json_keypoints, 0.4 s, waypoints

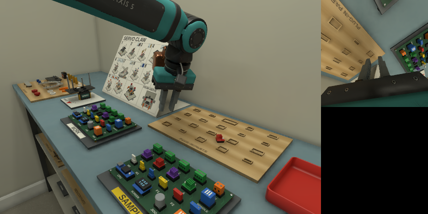R 700 -100 81, 7 27 -96, -78 62 12, 22. Camera 216 -405 313, 77 52 -38, 56 -83 0
{"arm": {"points": [691.7, -132.9, 196.4, 716.3, -112.8, 78.8, 683.8, -87.2, 83.8]}}

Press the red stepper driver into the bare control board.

{"arm": {"points": [708.6, -255.5, 184.4, 722.3, -269.0, 64.1, 697.1, -235.8, 64.7]}}
